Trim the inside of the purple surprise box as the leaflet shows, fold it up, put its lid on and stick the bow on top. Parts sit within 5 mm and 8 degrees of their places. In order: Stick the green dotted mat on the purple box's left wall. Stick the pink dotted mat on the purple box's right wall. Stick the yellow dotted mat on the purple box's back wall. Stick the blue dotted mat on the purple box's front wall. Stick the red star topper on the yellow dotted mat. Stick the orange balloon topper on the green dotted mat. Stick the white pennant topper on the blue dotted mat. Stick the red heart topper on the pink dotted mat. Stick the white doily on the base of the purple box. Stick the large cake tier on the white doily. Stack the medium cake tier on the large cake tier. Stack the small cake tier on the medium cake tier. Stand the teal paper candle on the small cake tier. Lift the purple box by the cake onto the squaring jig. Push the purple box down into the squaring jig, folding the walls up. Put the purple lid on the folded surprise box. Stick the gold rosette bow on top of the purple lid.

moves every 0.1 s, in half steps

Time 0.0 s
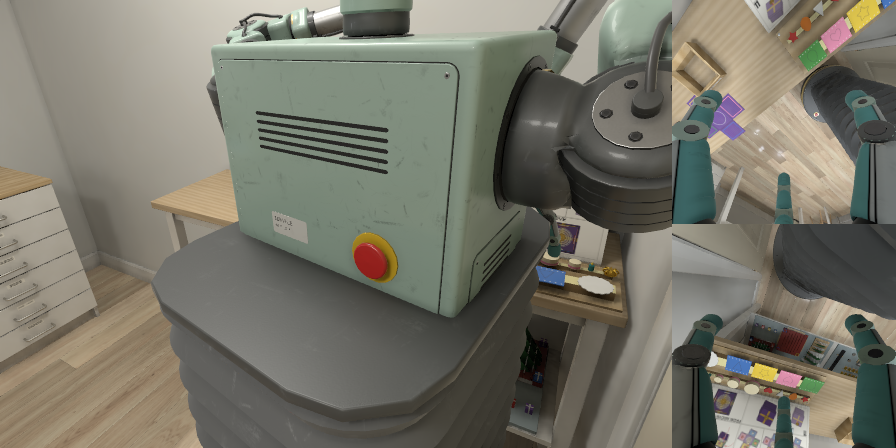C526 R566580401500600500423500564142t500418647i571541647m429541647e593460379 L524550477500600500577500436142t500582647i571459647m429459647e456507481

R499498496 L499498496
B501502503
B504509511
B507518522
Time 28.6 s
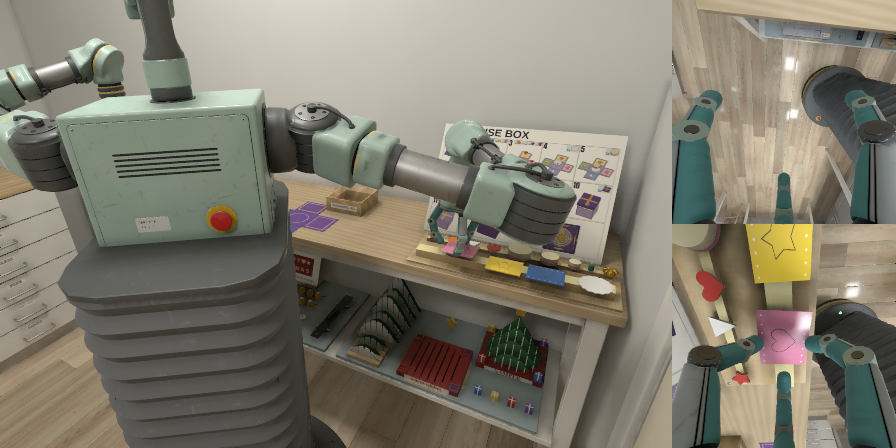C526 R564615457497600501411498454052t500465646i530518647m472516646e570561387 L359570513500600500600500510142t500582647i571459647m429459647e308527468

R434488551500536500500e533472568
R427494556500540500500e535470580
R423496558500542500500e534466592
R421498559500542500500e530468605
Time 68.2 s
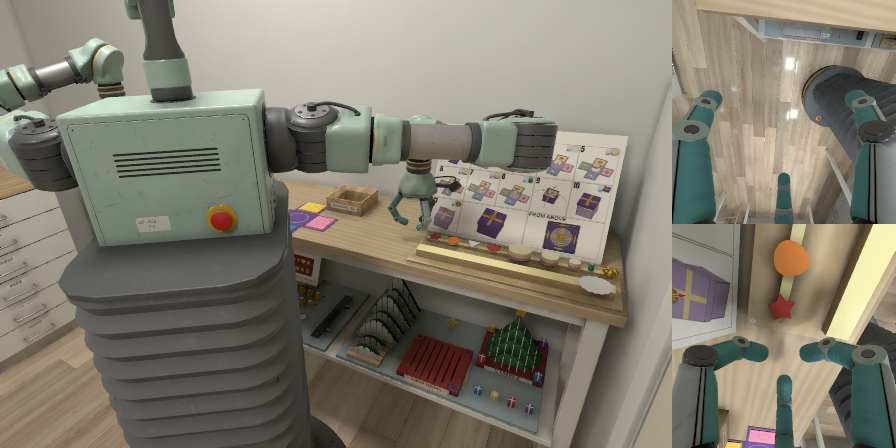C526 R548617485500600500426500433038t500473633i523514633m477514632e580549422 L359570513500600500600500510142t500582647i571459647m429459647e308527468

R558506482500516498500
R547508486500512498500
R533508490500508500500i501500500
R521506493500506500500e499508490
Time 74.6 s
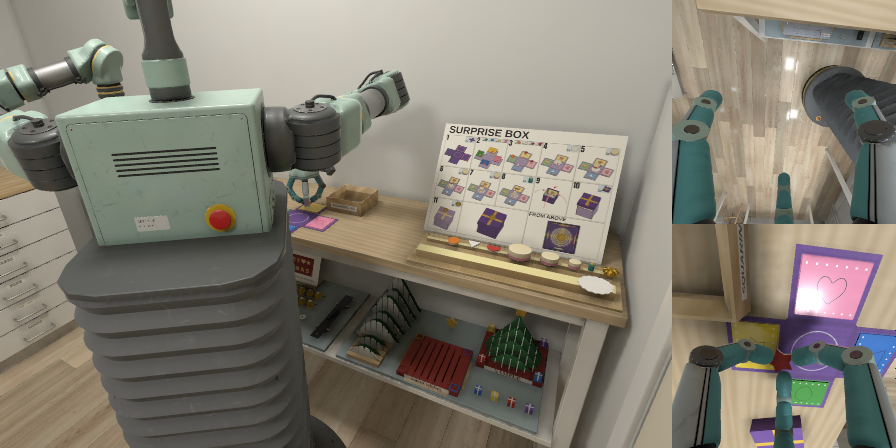C526 R473622540500600499418500442024t500479632i515509632m481511633e530537506 L359570513500600500600500510142t500582647i571459647m429459647e307527467

R524522559t500502499i499498499e485520508
R515516538t500503498i497497498m503498498
R508506517
hold
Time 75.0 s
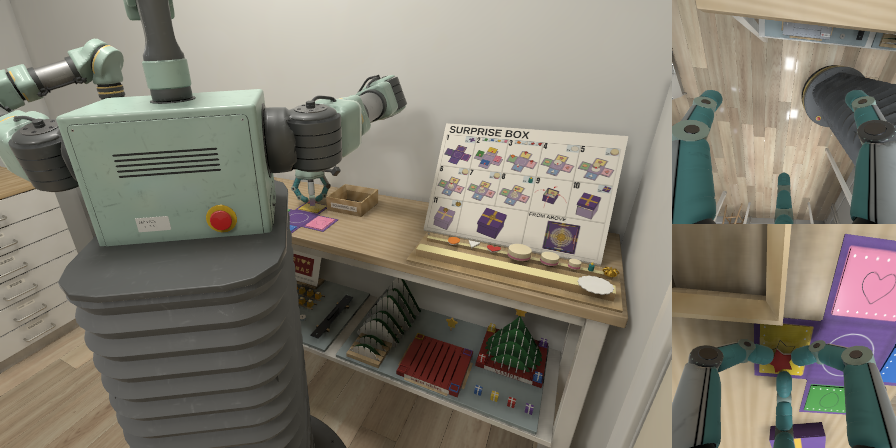C526 R476625547500600500419500442024t500479632i516508632m482511632e528540508 L359570513500600500600500510142t500582647i571459647m429459647e307527467

R502498498
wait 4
R502498498
hold
hold
R501500496500502500500
R501502496500504500500
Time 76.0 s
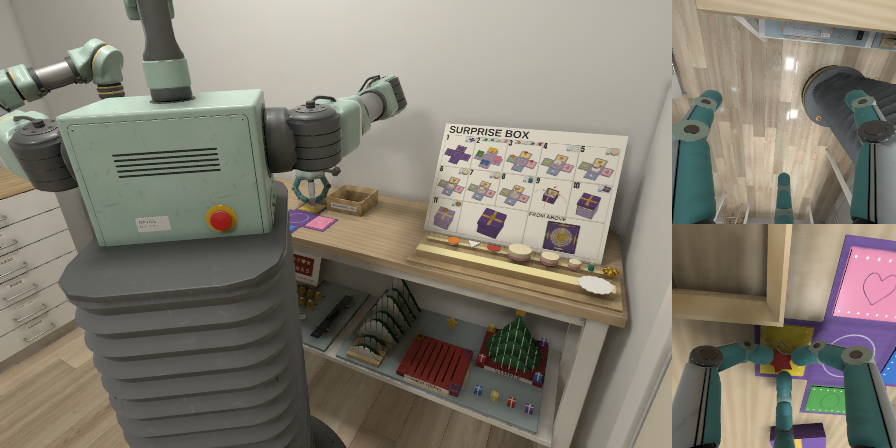C526 R476625547500600500418500442024t500479632i516508632m482511632e529540507 L359570513500600500600500510142t500582647i571459647m429459647e307527467

R501506494500506500500
R499510494500508500500
R499512494
R499512496500504502500
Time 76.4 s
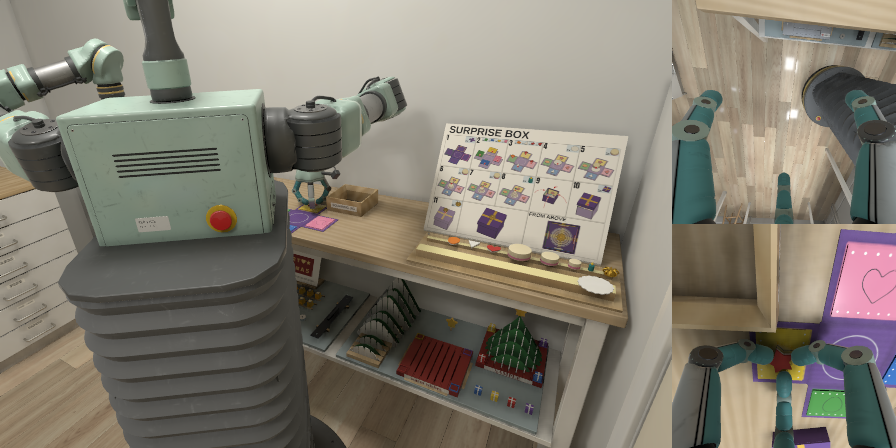C526 R476627546500600500416500446024t500479632i516508632m482511632e528541508 L359570513500600500600500510142t500582647i571459647m429459647e307527467

R502510498
R502508498
Rt500503499m502497499
hold
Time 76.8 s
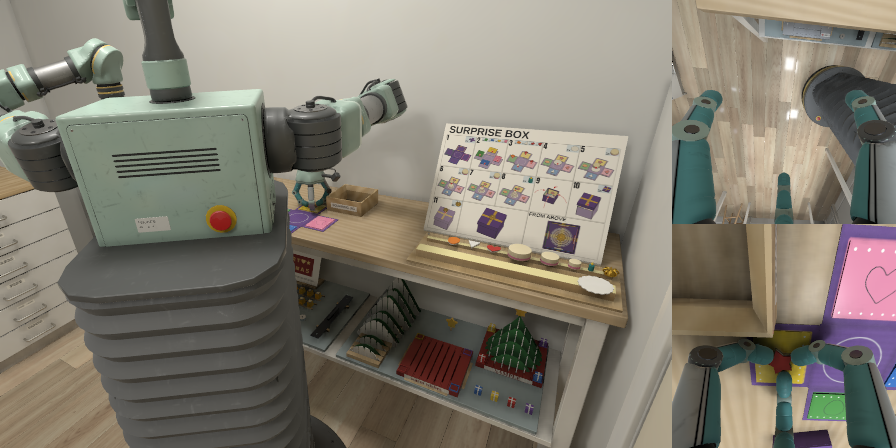C526 R476628546499600500415500447024t500479632i516508631m481511632e529542507 L359570512500600500600500510142t500582647i571459647m429459647e307527467

R502502498
R502500498i498499499
Rt500501500i499499500m501499500
Rt500499500i501500500m499500500
Rt500497500i502501500m498501500
Rt500496500i503502500m497502500
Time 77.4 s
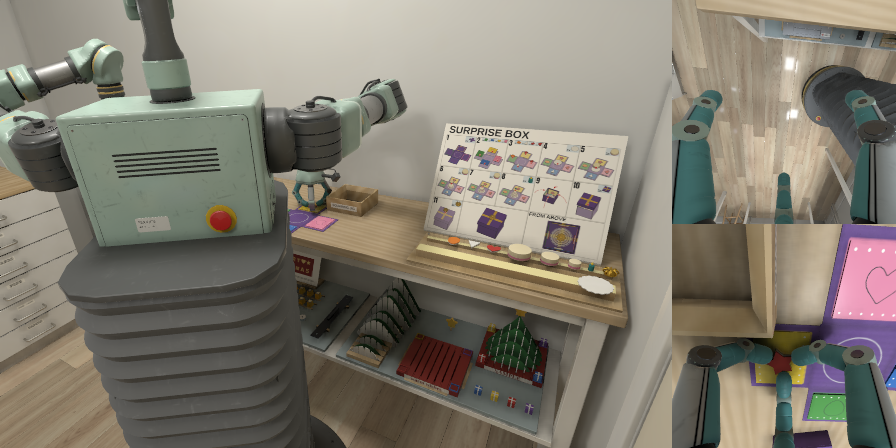C526 R476628546499600500415500447026t500477632i516508631m481511632e529542507 L359571513500600500600500510142t500582647i571459647m429459647e308527467

Rt500496500i504503500m496503500
R500496498i504502500m497502500
hold
Ri502501500
Ri502502501
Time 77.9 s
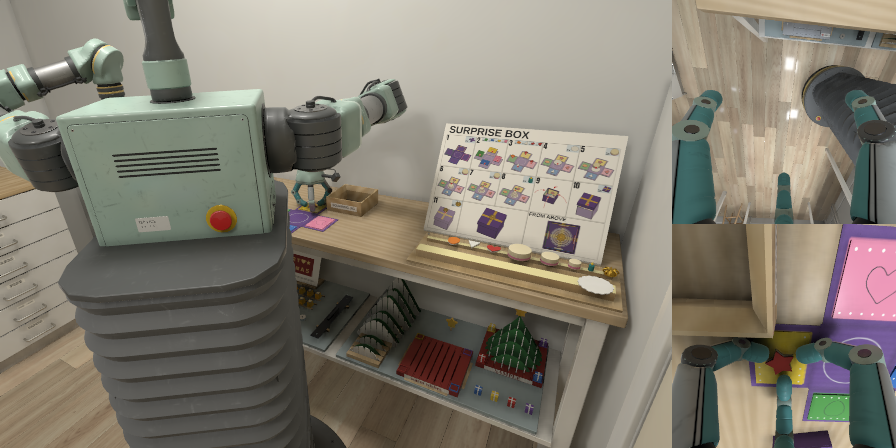C526 R476628546500600500416500447036t500473632i521511631m477514632e529542507 L359570513500600500600500510142t500582647i571459647m429459647e307527467

Ri502502501
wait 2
R502494498
R502490498
R502486498
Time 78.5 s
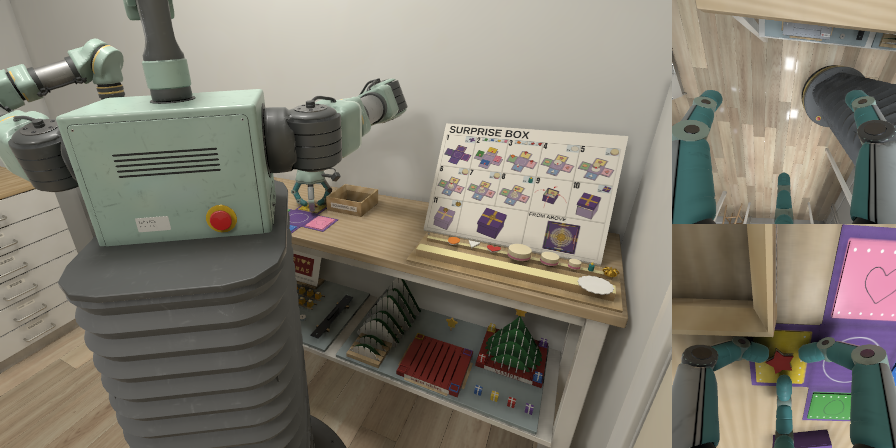C526 R476628546500600500416500446037t500473632i523513632m477514632e529541507 L359570513500600500600500510142t500582647i571459647m429459647e307527467

R500486498
hold
hold
hold
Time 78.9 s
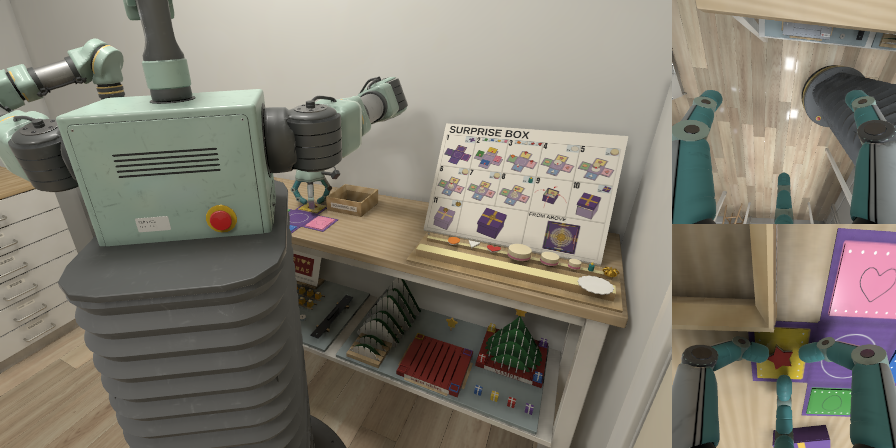C526 R476626546499600500416500446037t500473632i523513632m477514632e529541507 L359570513500600500600500510142t500582647i571459647m429459647e307527467

Rt500509500i493496500m507496500
Rt500512500i490494500m510494500
Rt500505500i495498500m505497500
Rt500500499i497499498m502498498
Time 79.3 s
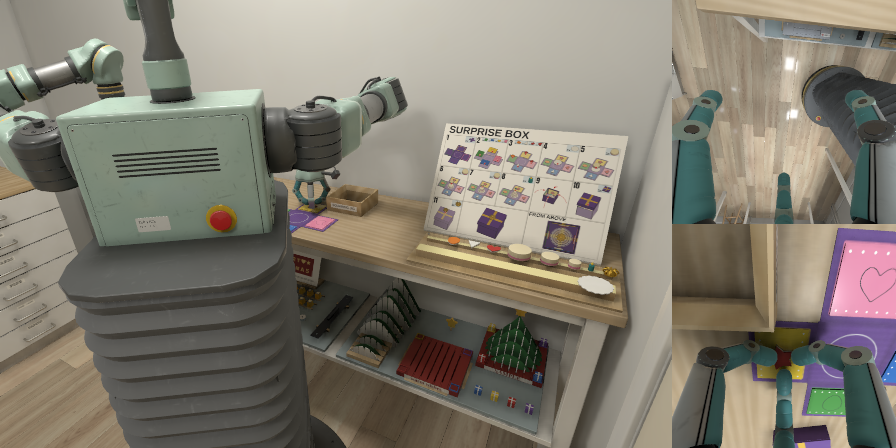C526 R476626546499600500416500446020t500482632i516509632m484509632e529541507 L359570513500600500600500510142t500582647i571459647m429459647e307527467

Rt500499500i497499500m503498500
Rt500502501i497498501
Rt500503501
Rt500501500i499499500m501500500
Rt500502499i496498498m504498498
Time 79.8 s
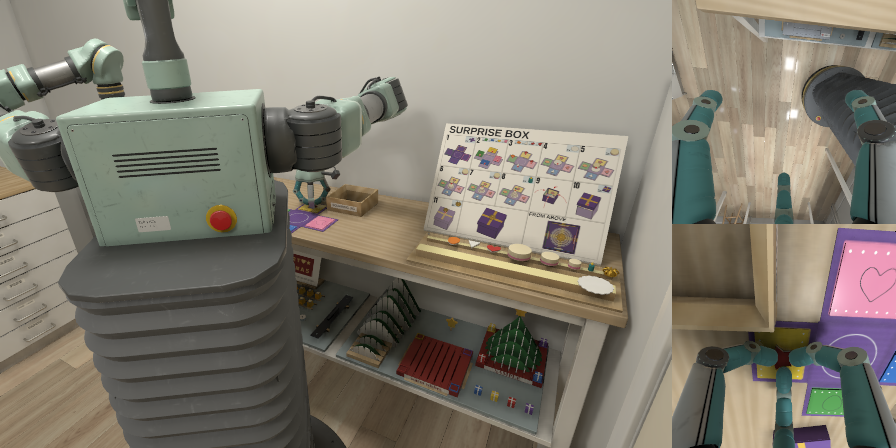C526 R476626546499600500416500446015t500484632i513507633m487508633e529541507 L359570513500600500600500510142t500582647i571459647m429459647e307527467

Rt500501499i498499499m501499499
R502500498t500502499i497498498m503498498
R502504498t500501501i502501501m499501501
R502506498
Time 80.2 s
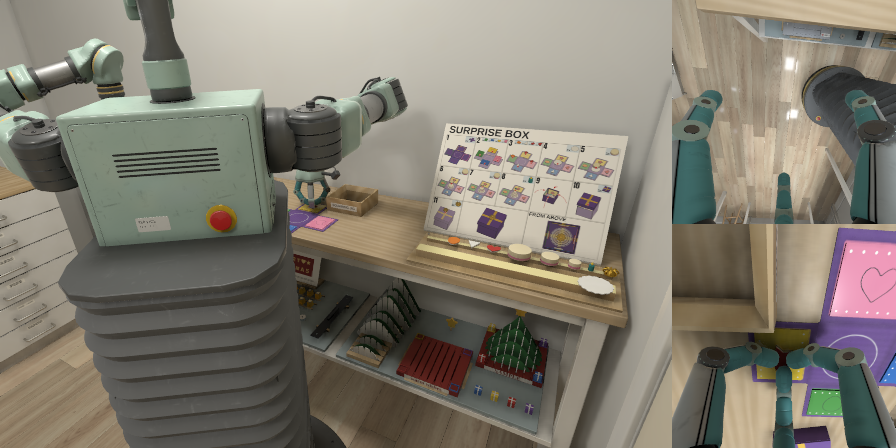C526 R476627546500600500416500446010t500485632i510506631m489506631e529541507 L359570513500600500600500510142t500582647i571459647m429459647e307527467

R500506498
R500504498m499500501
hold
hold
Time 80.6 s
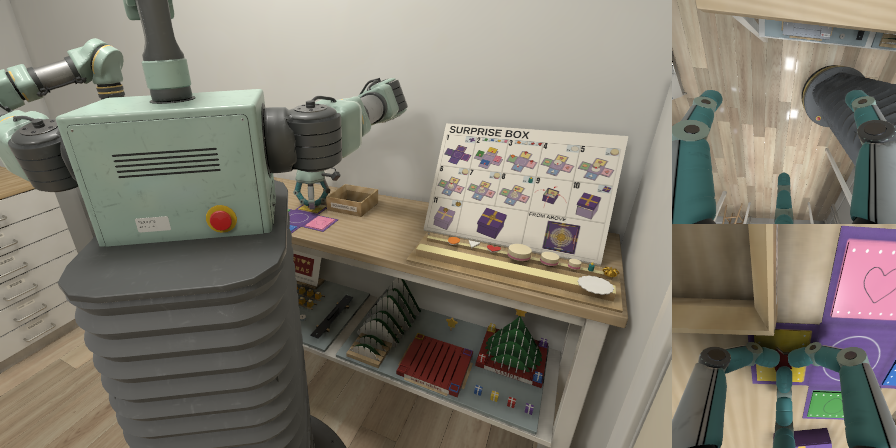C526 R476628546500600500415500447012t500486632i512507632m488507632e529541507 L359570512500600500600500510142t500582647i571459647m429459647e307527467

hold
R502494498t500490502i509505501m490505501
R501480496t500483501i515509501m484508501
R507458493500502500500t500483501i514508500m485508500
R515436488500506500500t500494499i505503500m494503500
